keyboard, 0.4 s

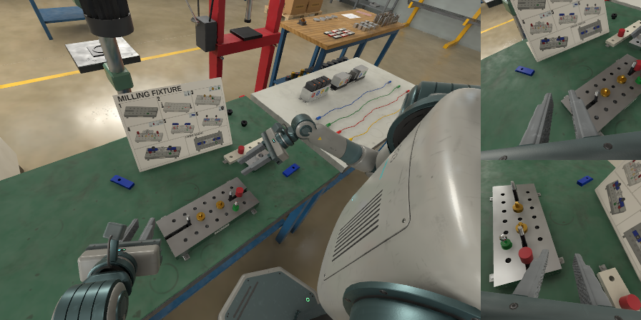R 78 639 533, -71 68 -18, -25 0 97, 43. L -185 539 241, -10 63 77, 99 0 12, 28. Camera 1603, 8 75 66, 99 -10 0

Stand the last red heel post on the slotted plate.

R> d10 f8 w84 e15 j2 z4 L> a7 r12 s3 i1
